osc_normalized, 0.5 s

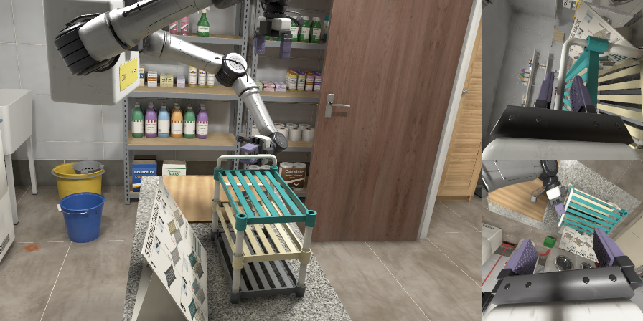R 511 76 1436, 1 2 -100, 69 -72 -1, 94. L 456 54 1103, -60 -80 1, 0 -1 -100, 29. Base. Camera 409 -1279 1567, 2 94 -34, 100 0 7

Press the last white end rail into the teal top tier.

[0.000, 0.000, 0.000, 0.000, 0.000, 0.000, -1.00, -0.020, 0.197, 0.026, 0.000, 0.001, 0.027, -0.52, 0.000, 0.000, 0.000]
